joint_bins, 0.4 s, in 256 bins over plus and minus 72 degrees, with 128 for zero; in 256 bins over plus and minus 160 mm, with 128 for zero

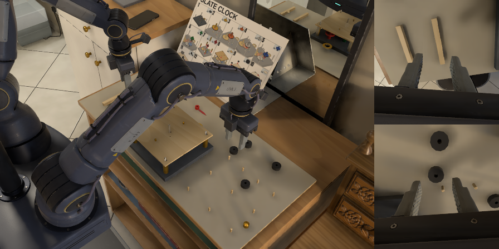R joints -1 45 -9 76 -17 59 3, 567 -269 68, -1 -1 -100, 1 -100 1, 44. L joints -18 27 4 107 -28 56 23, 425 110 137, 4 3 -100, -27 -96 -3, 40. Torso joints 480. Base. Camera -46 -748 914, 46 53 -71, 76 -65 1

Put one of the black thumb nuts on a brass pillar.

129 130 128 128 128 126 128 102 137 126 122 122 136 132 133 92 128 128 128 128
